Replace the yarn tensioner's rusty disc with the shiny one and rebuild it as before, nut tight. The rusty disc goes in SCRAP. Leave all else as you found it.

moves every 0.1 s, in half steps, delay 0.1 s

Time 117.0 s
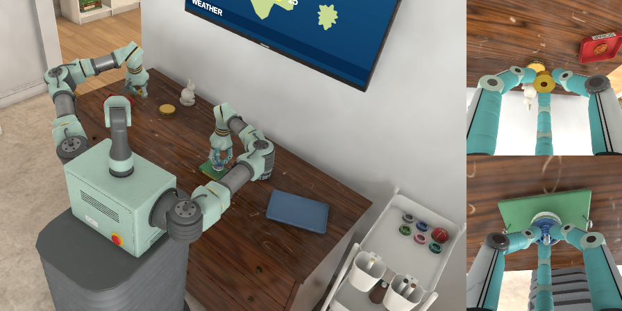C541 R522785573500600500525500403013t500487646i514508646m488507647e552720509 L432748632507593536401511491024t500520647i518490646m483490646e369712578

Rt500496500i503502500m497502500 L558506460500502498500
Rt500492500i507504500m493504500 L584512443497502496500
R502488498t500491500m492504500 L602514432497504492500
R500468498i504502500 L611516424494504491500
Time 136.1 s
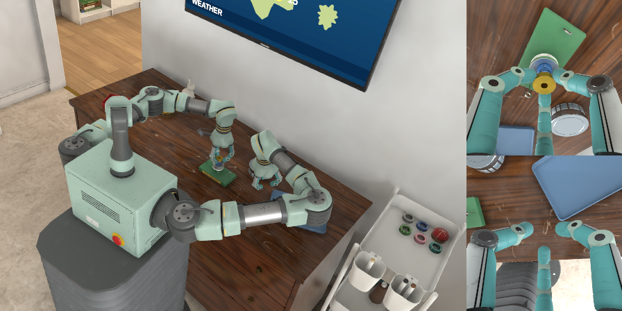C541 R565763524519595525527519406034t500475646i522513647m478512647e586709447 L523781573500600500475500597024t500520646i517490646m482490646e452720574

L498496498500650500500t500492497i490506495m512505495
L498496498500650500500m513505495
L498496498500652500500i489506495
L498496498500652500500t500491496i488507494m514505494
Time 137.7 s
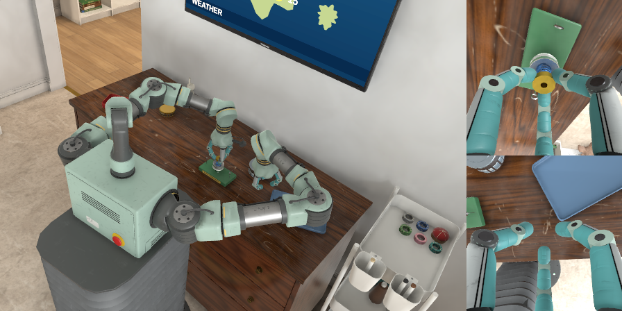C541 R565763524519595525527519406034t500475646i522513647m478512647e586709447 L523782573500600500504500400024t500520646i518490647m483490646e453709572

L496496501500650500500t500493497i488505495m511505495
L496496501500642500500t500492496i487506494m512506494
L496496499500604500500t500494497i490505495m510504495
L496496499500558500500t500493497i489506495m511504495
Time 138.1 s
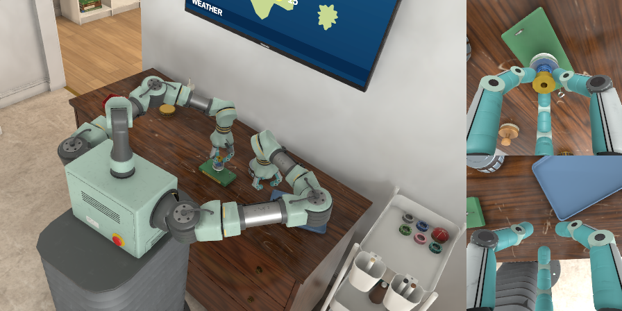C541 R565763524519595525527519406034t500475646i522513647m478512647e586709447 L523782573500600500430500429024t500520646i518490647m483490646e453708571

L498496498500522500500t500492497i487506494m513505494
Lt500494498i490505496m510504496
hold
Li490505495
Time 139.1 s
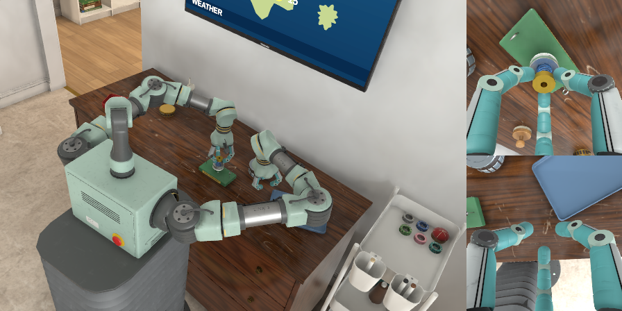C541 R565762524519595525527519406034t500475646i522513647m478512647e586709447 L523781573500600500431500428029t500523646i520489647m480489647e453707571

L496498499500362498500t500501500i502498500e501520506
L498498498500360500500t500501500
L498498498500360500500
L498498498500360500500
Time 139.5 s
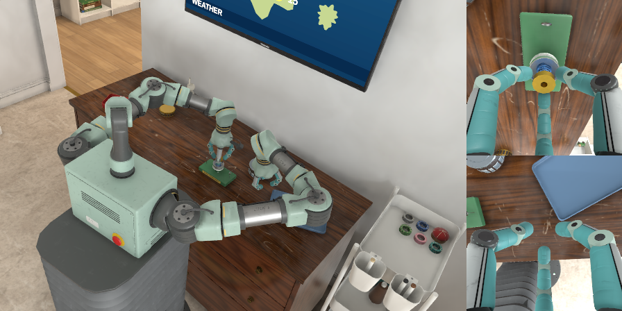C541 R565762524519595525527519406034t500475646i522513647m478512647e586709447 L523782573500600500500500400034t500525646i522487647m478487647e453709572

L497498496500360500500
L496498499500360500500
L496496501500360498500i500501500m499500500
L496496501500360498500
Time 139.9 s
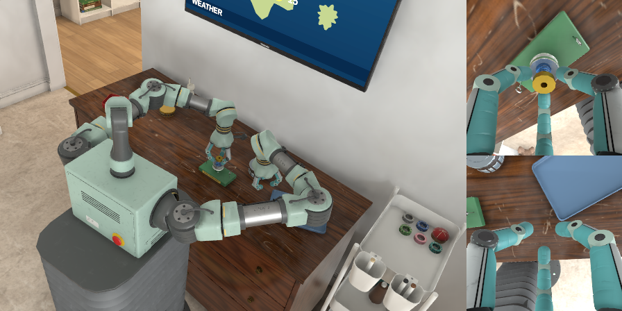C541 R565763524519595525527519406034t500475646i522513647m478512647e586709447 L523782573500600500570500429035t500526646i522487647m478487647e453711572

L498496498500360498500
L498498498500360500500
L498498498500360500500
L498498498500360500500
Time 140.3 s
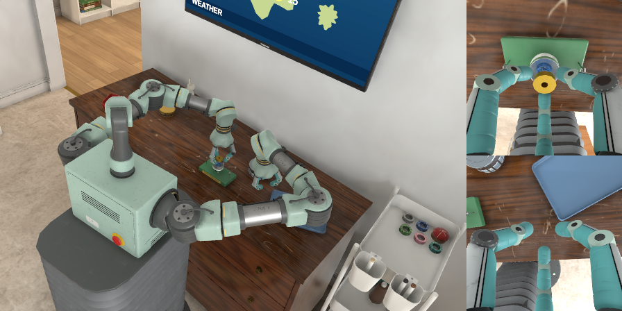C541 R565763524519595525527519406034t500475646i522513647m478512647e586709447 L523781573500600500600500499035t500526646i522487647m477487647e452713573

L496498499500360500500e500522502
L496498499500360500500
L496498499500360500500
L498498498500360500500
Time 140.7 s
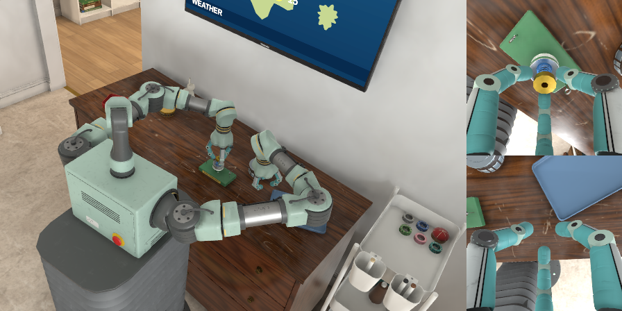C541 R565763524519595525527519406034t500475646i522513647m478512647e586709447 L523782573500600500572500569035t500526646i522487647m477487647e452715573

L498496498500360500500
L498496498500360500500
L496498499500360500500
L496498501500360500500
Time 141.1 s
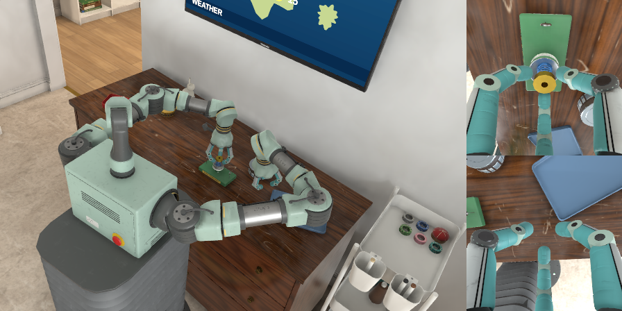C541 R565762524519595525527519406034t500475646i522513647m478512647e586709447 L523781573500600500502500600035t500526646i522487647m477487647e452718573

L496498501500358498500e500528502
L498498500502360498500
L498498498500360500500
L498496498500360500500
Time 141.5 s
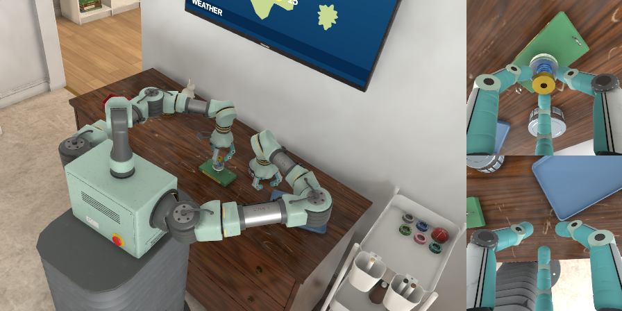C541 R565763524519595525527519406034t500475646i522513647m478512647e586709447 L523782573501600500431500572035t500526646i522487647m477487647e452721574

L498496498500360500500
L498498498500360500500
Re501500504 L498498498500384500500e506530497
L498498498500424498500
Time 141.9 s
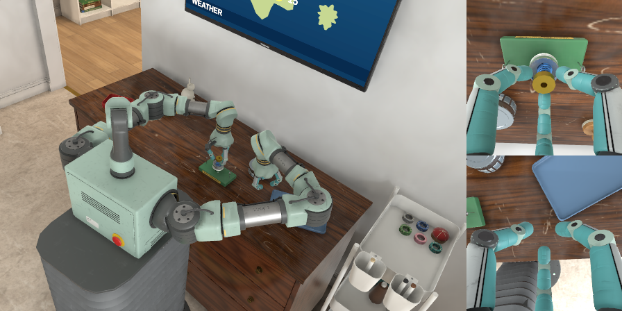C541 R565762524519595525527519406034t500475646i522513647m478512647e586709447 L523781573500600500400500503035t500526646i522487647m477487647e452725574

hold
hold
L496498499500498500500
hold
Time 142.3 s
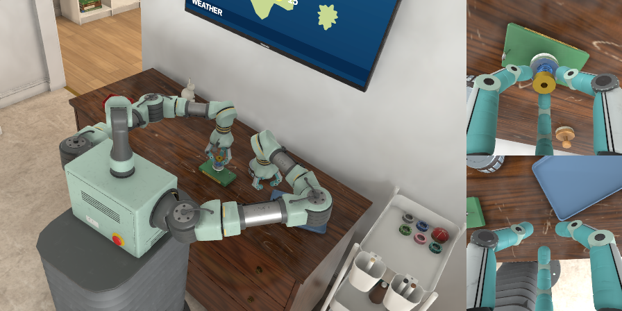C541 R565763524519595525527519406034t500475646i522513647m478512647e586709447 L523782573500600500402501479035t500526646i522487647m477487647e452728574

Lt500497501i495502500m505502500
Lt500496501i495503500m505503500
L498496498500502500500t500495500i495503500m505503500
Lt500494499m505503499
L498498498500510500500t500494499i499501499m501500499
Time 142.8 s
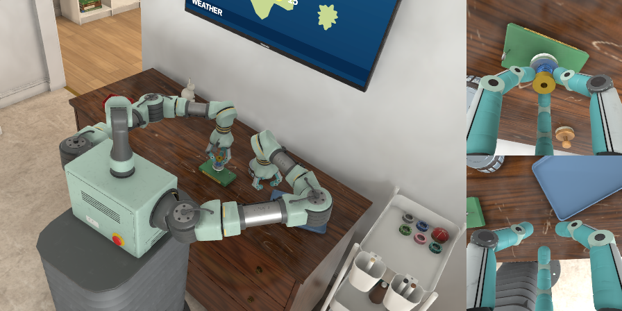C541 R565763524519595525527519406034t500475646i522513647m478512647e586709447 L523782573500600500402500479027t500521647i519489648m481489647e452728574

L496498499500548500500t500496498i493504497m507503497
L498498498500594500500t500492496i488507494m512507494
L498498500500630500500t500489495i484510492m517509492
L498496500500644500500i485510492
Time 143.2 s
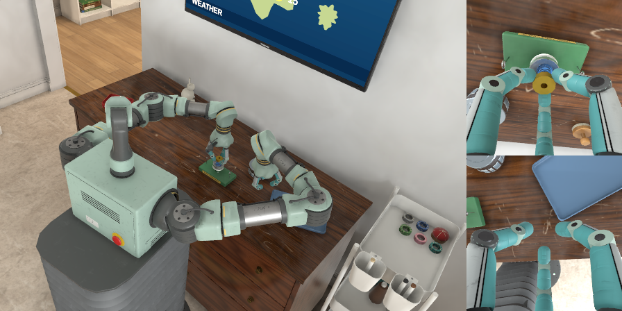C541 R565763524519595525527519406034t500475646i522513647m478512647e586709447 L523782573500600500400500509024t500520646i517489647m481490647e452726574

L496496501500648500500m516507492
L496496501500650500500
L496496501500650500500
L498496498500650500500
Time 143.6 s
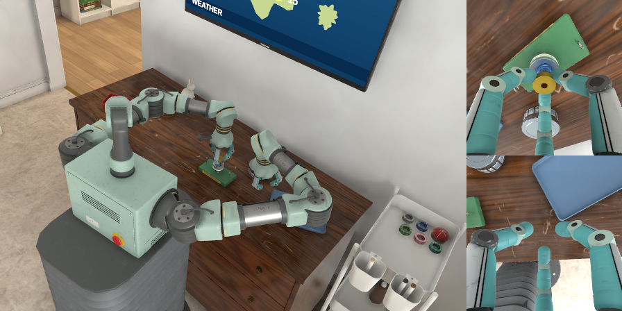C541 R565763524519595525527519406034t500475646i522513647m478512647e586709447 L523782573500600500439500579024t500520646i517490647m482491647e452722574

L498496498500650500500
L498496498500650500500
L498496498500650500500
L498496498500650500500
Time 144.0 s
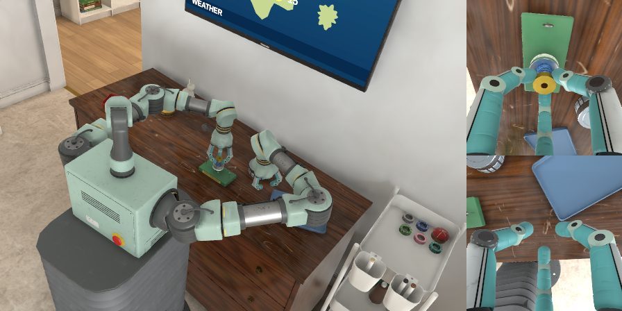C541 R565763524519595525527519406034t500475646i522513647m478512647e586709447 L523782573500600500518500598024t500520647i517490647m482491647e452718573

L496496499500650500500
L496496499500650500500
L496496499500650500500
L496496499500650500500
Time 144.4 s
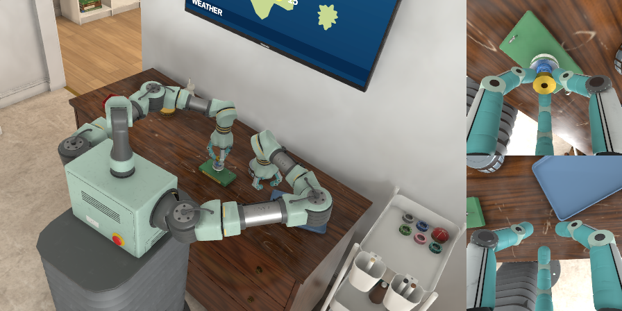C541 R565763524519595525527519406034t500475646i522513647m478512647e586709447 L523782573500600500585500553024t500520647i517490647m482491647e452715573

L496496499500652500500
L496496499500652500500
L496496499500652500500t500489495i486509493m516506493e506498497
L496496499500650500500
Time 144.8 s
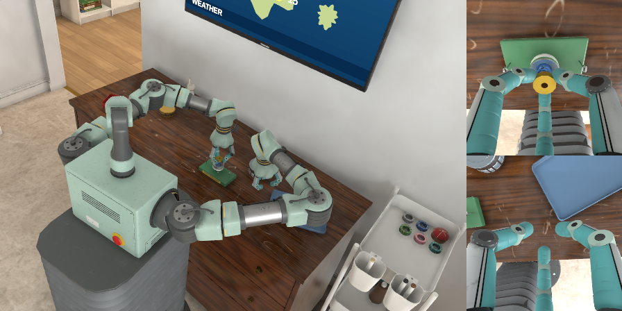C541 R565763524519595525527519406034t500475646i522513647m478512647e586709447 L523782573500600500596500472024t500520647i517490647m482491647e453712572

L496496499500650500500
L496496499500650500500
L496496499500650500500
L496496499500650500500
